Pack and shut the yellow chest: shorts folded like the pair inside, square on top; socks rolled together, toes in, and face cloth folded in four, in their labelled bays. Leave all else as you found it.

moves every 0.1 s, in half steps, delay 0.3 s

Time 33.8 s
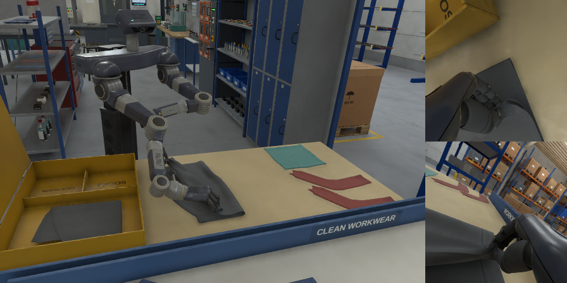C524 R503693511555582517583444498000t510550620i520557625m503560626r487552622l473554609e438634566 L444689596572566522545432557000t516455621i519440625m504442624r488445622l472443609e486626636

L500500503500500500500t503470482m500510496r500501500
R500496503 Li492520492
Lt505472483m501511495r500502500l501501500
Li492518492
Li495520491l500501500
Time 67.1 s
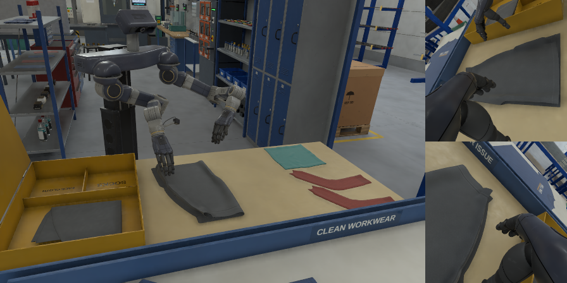C524 R452672550500600500549500413096t515488623i521604625m504606626r487607622l472603603e424639646 L511659607500600500555500584096t515512623i521395624m504394625r487394621l473399604e505630697

R498498499e459564456
Re458560450
Re458554448
Re459548446
Re461542445
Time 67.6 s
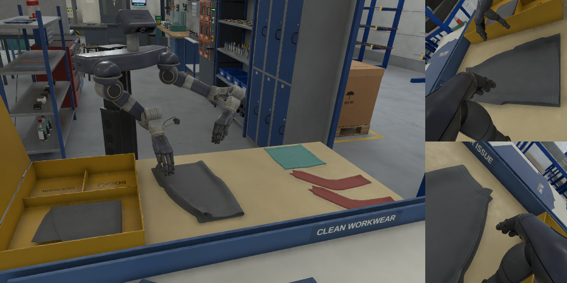C524 R452671550500600500549500413096t515488623i521604625m504606626r487607622l472603603e412657635 L511659607500600500555500584096t515512623i521395624m504394625r487394621l473399604e505630697

Re464536444
Re468530446
Re471524451
Re474518454
Re477514459
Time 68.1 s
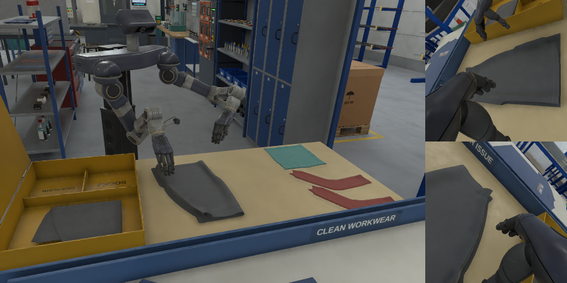C524 R452671550500600500549500413096t515488623i521604625m504606626r487607622l472603603e401669620 L511659607500600500555500584096t515512623i521395624m504394625r487394621l473399604e505630697

Re482512463
Re484510467
Re487506470
R498500514500502500500t500514502i500492501m500492500r500492500l500493504
R497502543t500517502i500488501m500489500r500488500l500490505
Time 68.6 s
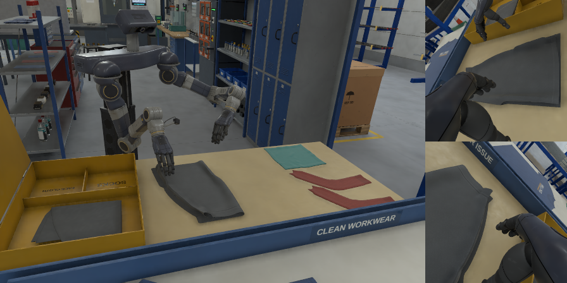C524 R452672550500600500549500413096t515488623i521604625m504606626r487607622l472603603e394673609 L511659607500600500555500584096t515512623i521395624m504394625r487394621l473399604e505630697

R498504560t500515501m500489500r500489500l500490505
R498506570t500511500i500495498m500488500r500489500l500489503
R497510577500502500500t500511500i500494499m500488500r500489500l500489501
R499514581t500505500i500490500m500488500r500489500l500494500
R500518577502502501500t500504500i500489500m500490500r500489500l500496500
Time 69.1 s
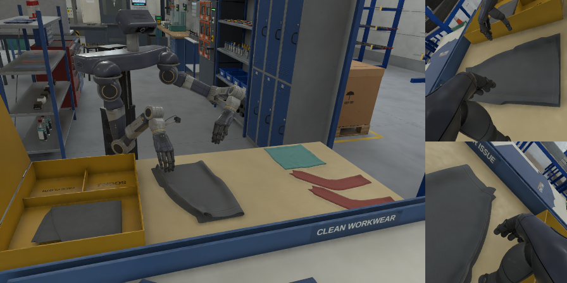C524 R452672560500600500548500412072t515505625i521591626m504594626r487594622l472592608e385674605 L511659607500600500555500584096t515512623i521395624m504394625r487394621l473399604e505630697

R501524572t500503500i500495500m500495500r500495500l500496500
R500530567501502498500i500495500m500497500r500496500
R500532561501502498500t500503500
R501534551502502501500t501507499i500495499m500496499
R503538542t500501500i500499500m500499500
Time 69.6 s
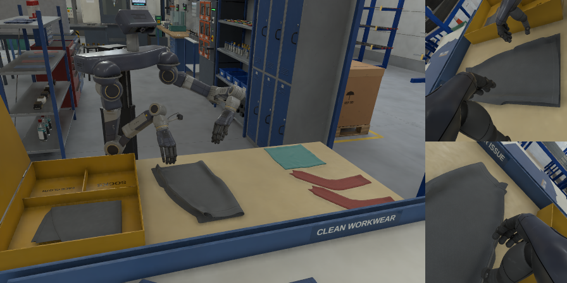C524 R452678581500600500546500411050t515514625i521580626m504578626r487579622l472580609e378675601 L511659607500600500555500584096t515512623i521395624m504394625r487394621l473399604e505630697

R502544534i500501500
R502552528
R502556523
R497500497
hold
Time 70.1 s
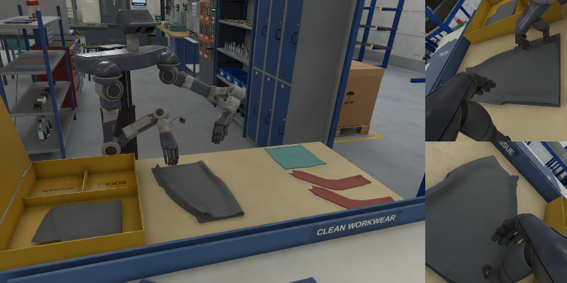C524 R453688593500600500545500411044t515517625i521576626m504576625r487577622l472579609e374675597 L511659607500600500555500584096t515512623i521395624m504394625r487394621l473399604e505630697

hold
hold
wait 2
R494504498
R490510496
R485514495
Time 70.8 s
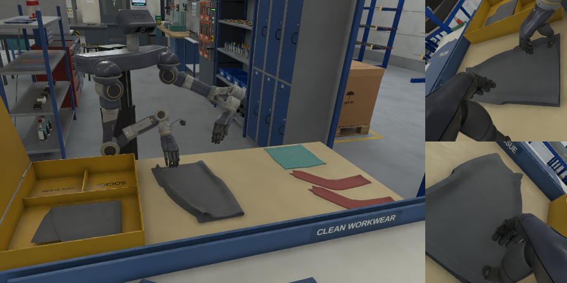C524 R453690594499600500545500411045t515517625i521577625m504576626r487577622l472579609e374675597 L511659608500600500555500584096t515512623i521395624m504394625r487394621l473399604e505630696

R482514493
R480514493
R481516494
R481516497
R480516496
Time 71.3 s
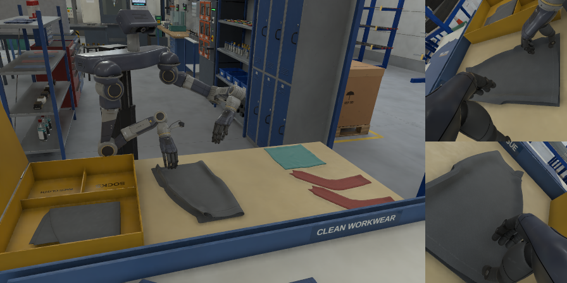C524 R451693594500600500545500411045t515517625i521577625m504576626r487577622l472579609e371674594 L511659608500600500555500584096t515512623i521395624m504394625r487394621l473399604e505630696

R481516494
R480516493
R477514493
R497500497
hold
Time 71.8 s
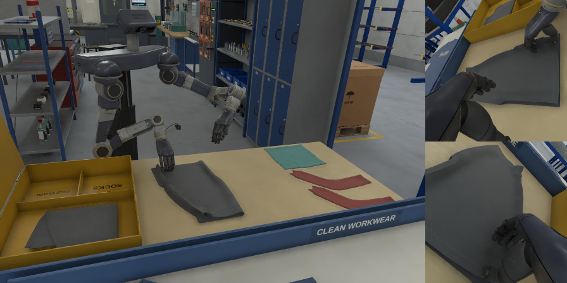C524 R448696594499600500545500411045t515517625i521577625m504576626r487577622l472579609e366673590 L512659608500600499555501584096t515512623i521395624m504394625r487394621l473399604e505630696

R495498496
hold
hold
L494494495
R495490496e505490504 L494486495e500490500
R495476496e505478504 L494474495e499476502
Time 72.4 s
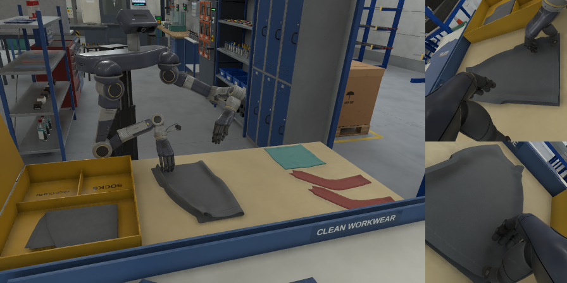C524 R448697594499600500545500411045t515517625i521577625m504576626r487577622l472579609e366673590 L512659608500600499555501584096t515512623i521395624m504394625r487394621l473399604e505630696

R495462496e503464503 L497460497e500462503
R499454502e505458504 L500454503e500456500
R502448504e506458505 L502450504e501454498
R500450503e503458503 L499450502e501456498
R497456500e502458501 L497456500e501458498
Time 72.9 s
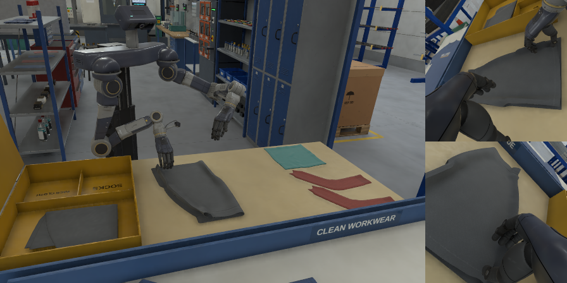C524 R447689593499600500545501411045t515517625i521577625m504576626r487577622l472579609e367666590 L511651607500600500555500584096t515512623i521395624m504394625r487394621l473399604e505623696

R497460500e500460500 L496460499e501460498
R497464500e500460500 L497462500e498462499
R497464500e500460500 L497462500e498462499
R497462500e500460500 L497462500e500460500
R499458502e502460501 L497458500e501458498
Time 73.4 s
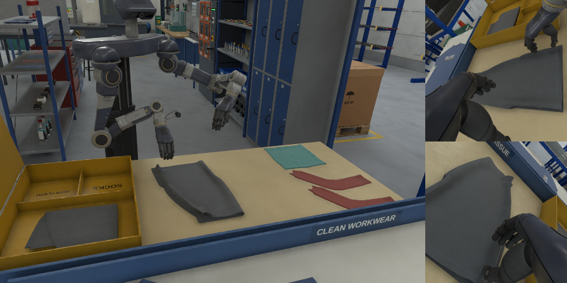C524 R447677593499600500545500411045t515517625i521577625m504576626r487577622l472579609e367655590 L511639607500600500555500584096t515512623i521395624m504394625r487394621l473399604e505611696

R497460500e502460501 L499460502e500460497
R497462500e499460502 L497462500e498462499
R497460500e502460501 L497460500e500460497
R498460499e502460501 L497460500e501460498
R500468500e498460499 L497468500e498464499
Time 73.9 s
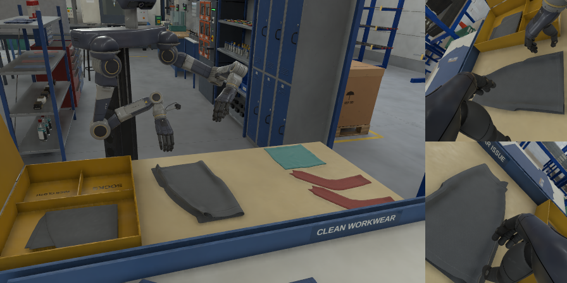C524 R447666593499600500545501411045t515517625i521577625m504576626r487577622l472579609e367644590 L511628607500600500555500584096t515512623i521395624m504394625r487394621l473399604e505600696

R499482502e497466497 L497480500e497474500
R497494500
hold
hold
hold
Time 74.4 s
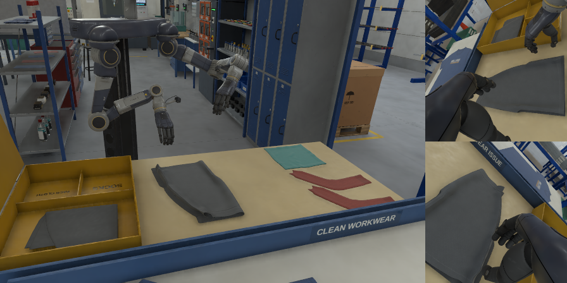C524 R447659593499600500545500411045t515517625i521577625m504576626r487577622l472579609e367635590 L511621607500600500555500584096t515512623i521395624m504394625r487394621l473399604e505592697

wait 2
Re499502510
hold
Re496500517
hold
Re496500517
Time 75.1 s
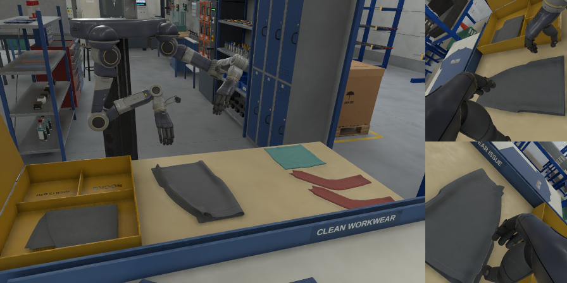C524 R447659593499600500545501411045t515517625i521577625m504576626r487577622l472579609e366636591 L511622607500600500555500584096t515512623i521395624m504394625r487394621l473399604e505593697

hold
Re496500517
hold
Re496500517
hold
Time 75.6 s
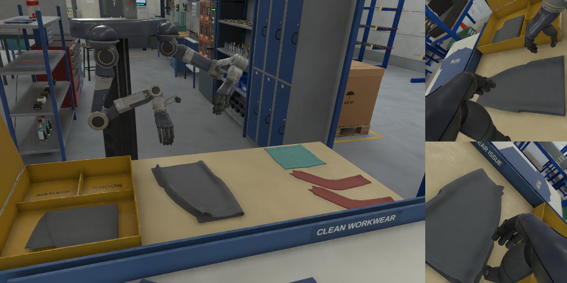C524 R447659593499600500545500411045t515517625i521577625m504576626r487577622l472579609e365635595 L511621607500600500555500584096t515512623i521395624m504394625r487394621l473399604e505593697

Re497500519
Re496500523
Re496498520
Re496498520
Re496498523
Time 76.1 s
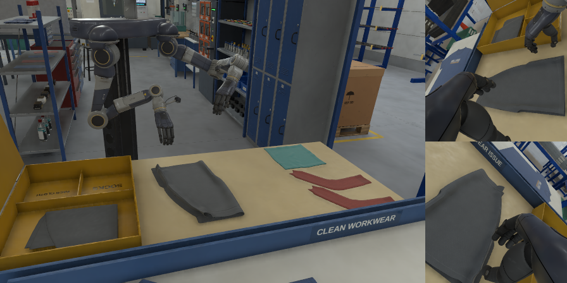C524 R447659593499600500545500411045t515517625i521577625m504576626r487577622l472579609e363635600 L511621607500600500555500584096t515512623i521395624m504394625r487394621l473399604e505593696

Re496498523
Re496496526
Re495496530
Re494494534
Re494492540
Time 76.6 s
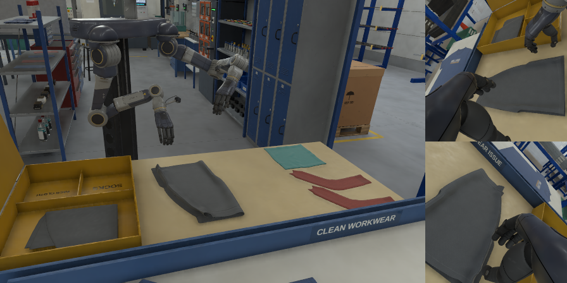C524 R447659593499600500545500411045t515517625i521577625m504576626r487577622l472579609e362635606 L511621607500600500555500584096t515512623i521395624m504394625r487394621l473399604e505593696

Re495490546
Re494486553
Re496482560
Re498478567
Re501472572
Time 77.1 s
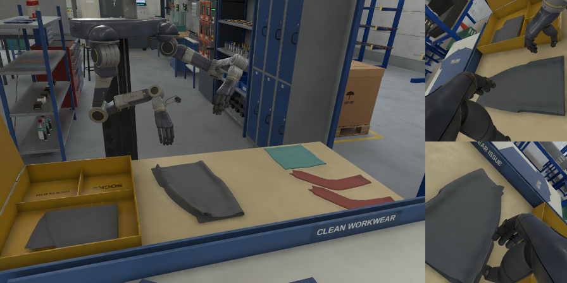C524 R447659593499600500545501411045t515517625i521577625m504576626r487577622l472579609e360632618 L511621607500600500555500584096t515512623i521395624m504394625r487394621l473399604e505593696

Re503470569
Re504480544
hold
hold
hold
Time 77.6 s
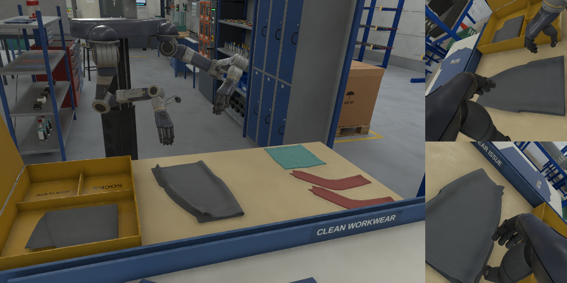C524 R447659593499600500545501411045t515517625i521577625m504576626r487577622l472579609e360625635 L511621607500600500555500584096t515512623i521395624m504394625r487394621l473399604e505593696

L497498500
L497498503 B500501499
R497498500500498500500 L496498505 B501502497
L496500505500498500500 B501502496
R497500500500498500500 L496500505500496500500 B501503495
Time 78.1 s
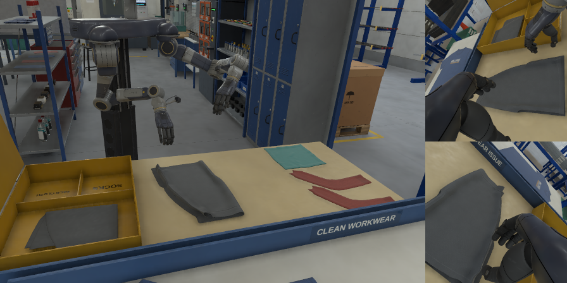C524 R447659593499600500545500411045t515517625i521577625m504576626r487577622l472579609e360625635 L511621607500600500555500584096t515512623i521395624m504394625r487394621l473399604e505593697

R497500500500498500500 L495498506 B501504493
R496500502500496500500 L493498508500498500500 B502505492
R497498503500496500500 L495500509500496500500 B502505491
R497498500500496500500 L495500509500494500500 B502506489
R497500500500494500500 L494498510 B502507488
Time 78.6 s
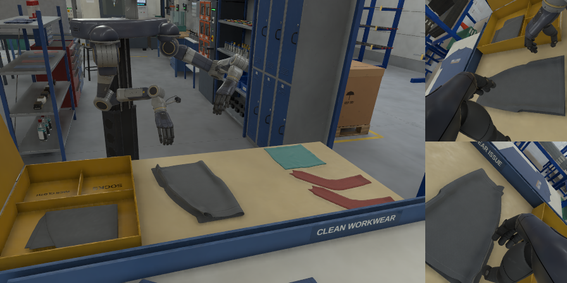C524 R447659593499600500545501411045t515517625i521577625m504576626r487577622l472579609e361625637 L511621607500600500555500584096t515512623i521395624m504394625r487394621l473399604e507593697

R497500500 L494498513500496500500 B502507487
R497498500500496500500 L493498515500494500500 B502508486
R496498499500494500500 L493498515500492500500 B503509485
R496500502498492499500 L493500515500494500500 B503509484
R496500502501492498500 L494500516500494500500 B503509483
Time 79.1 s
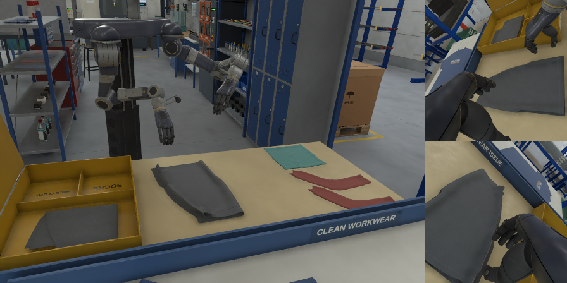C524 R447659593499600500545501411045t515517625i521577625m504576626r487577622l472579609e362625641 L511621607500600500555501584096t515512623i521395624m504394625r487394621l473399604e511595698

R496500499501492498500 L491498516500492500500 B504510482
R496500499500492500500 L491498516501492498500 B504511481
R497500500500492500500 L493500518501492498500 B504512480
R497498500500492500500 L491500519500492500500 B504512480
R496498502500492500500 L492498522500492500500 B504512479
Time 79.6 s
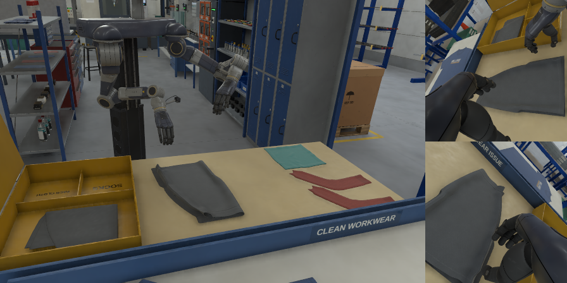C524 R447659593499600500546501411045t515517625i521577625m504576626r487577622l472579609e364625646 L511621607500600499554501584096t515512623i521395624m504394625r487394621l473399604e516597698

R496500502498492499500 L492498522500492500500 B504512478
R494500500500492500500 L489498519500490500500e493502523 B504513478
R494500500500490500500 L489500519500490500500 B504513477
R496500499500490500500 L492500522500490500500 B505513476
R496500502500490500500 L490500523500490500500 B505514476
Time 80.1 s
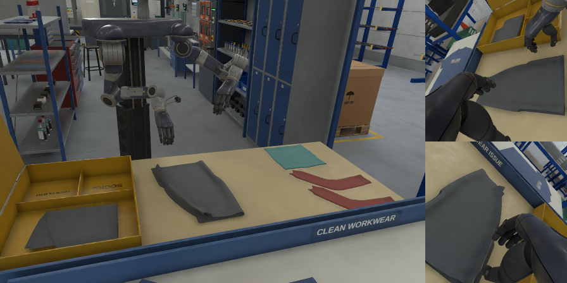C524 R447659593500600500546500411045t515517625i521577625m504576626r487577622l472579609e367624652 L511621608500600500554500584096t515512623i521395624m504394625r487394621l473399604e523599699

R497498500500490500500 L489498522500490500500 B505514477
R499498502500490500500 L490498523500492500500 B504514476
R496500502500490500500 L490498523500492500500 B505514475
R494500500500490500500 L489498522500490500500 B505514475
R494498500498490499500 L489498522500490500500 B505514476
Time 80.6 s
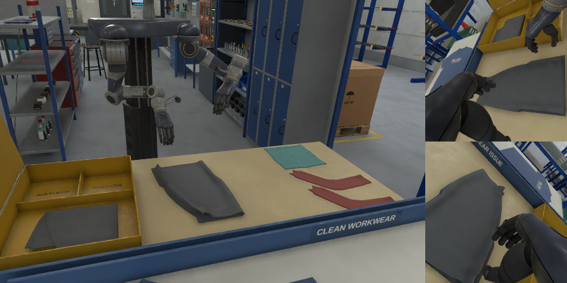C524 R448659593499600500546501411045t515517625i521577625m504576626r487577622l472579609e371624659 L512621608500600499554501584096t515512623i521395624m504394625r487394621l473399604e530602698

R496498499498490499500 L490500521502490501500 B504514476
R496500502500490500500 L489500522502490501500 B504514476
R496500502500492500500 L490498523501490498500 B505513476
R496500502500492500500 L490498523500490497500e492502525 B505513476
R494500500500490500500 L490500521500490500500e492504525 B505513477
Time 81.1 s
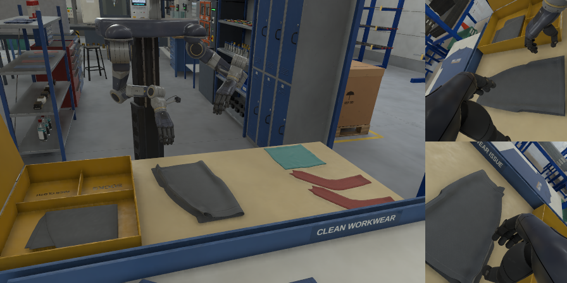C524 R448659593499600500546500411045t515517625i521577625m504576626r487577622l472579609e376623666 L511621608499600500554501584096t515512623i521395624m504394625r487394621l473399604e538605696

R496500499500490500500 L490500521500492500500 B504513477
R496500502501492498500 L490498521500492500500 B504513478
R496498502500492500500 L489498522500492500500 B504513478
R496498502500492500500 L492498522500492500500 B504512479
R496500502500492500500 L491498519500492500500 B504512479
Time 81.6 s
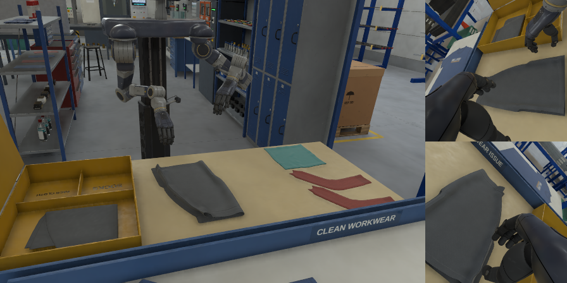C524 R448659593499600500546500411045t515517625i521577625m504576626r487577622l472579609e382624671 L511621608500600500554500584096t515512623i521395624m504394625r487394621l473399604e545606694

R494500500500492500500 L490500518500492500500 B504511480
R496500502500492500500 L491500519500492500500 B504511481
R497498500498492499500 L493498518500492500500 B503510482
R497498500498492499500 L491498516501494498500 B503510483
R496500502500494500500 L491498516501494498500 B503509484
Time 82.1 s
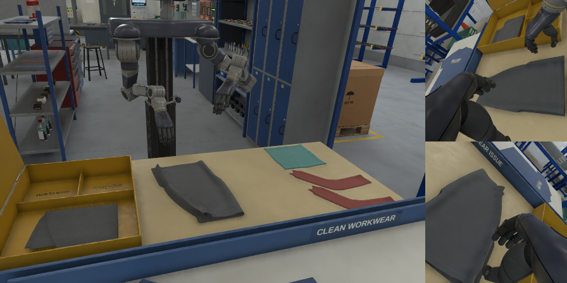C524 R448659593499600500546501411045t515517625i521577625m504576626r487577622l472579609e388624676 L512621608500600499554501584096t515512623i521395624m504394625r487394621l473399604e550609691

R494500500500494500500 L493498515500494500500 B503509485
R496500502501494498500 L494500513500494500500 B503508486
R496498502500496500500 L494500513500494500500 B503507488
R497498500500496500500 L492498512500496500500 B502506489
R497500500500496500500 L494498510500496500500 B502506489
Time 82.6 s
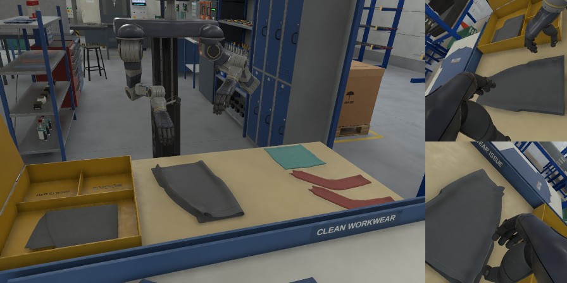C524 R448659593499600500546500411045t515517625i521577625m504576626r487577622l472579609e392624679 L512621608500600500554500584096t515512623i521395624m504394625r487394621l473399604e554610689

R496500502500496500500 L494500510500496500500 B502506490
R497500503500496500500 L495500509 B501505492
L496498507500498500500 B501504494
R497500503500498500500 L496498507 B501503495
L496500505500498500500 B501502496
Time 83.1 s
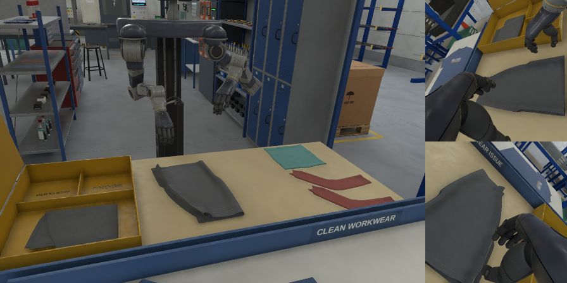C524 R448659593499600500546500411045t515517625i521577625m504576626r487577622l472579609e395624680 L511621608500600500554500584096t515512623i521395624m504394625r487394621l473399604e556611687

L496500502 B500501497
R497498500 L496498502
hold
hold
hold
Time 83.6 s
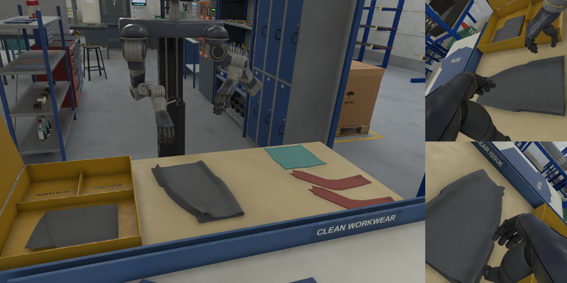C524 R448659593499600500546501411045t515517625i521577625m504576626r487577622l472579609e396624681 L512621608499600500554500584096t515512623i521395624m504394625r487394621l473399604e557612686

R499504502
R505524504
R508546507500502500500
R511564509498504499500
R512574508498504499500
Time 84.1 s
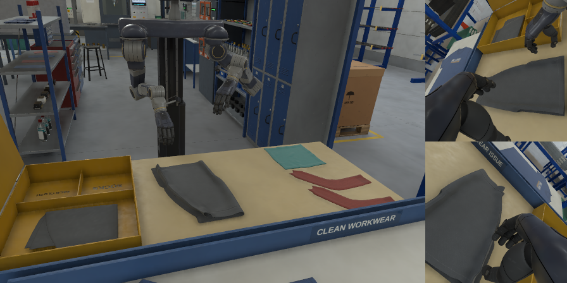C524 R448661593499600500546501411045t515517625i521577625m504576626r487577622l472579609e396624681 L512621608499600500554500584096t515512623i521395624m504394625r487394621l473399604e557612686

R512582508498504499500
R510584506498504499500
R510582506
R507578504500502500500
R505568504
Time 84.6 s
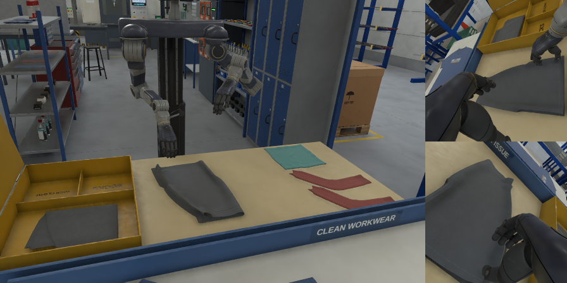C524 R452682595500600500543500410045t515517625i521577625m504576626r487577622l472579609e397623683 L512621608499600500554500584096t515512623i521395624m504394625r487394621l473399604e557612686

R503556503
R502532501
hold
hold
hold
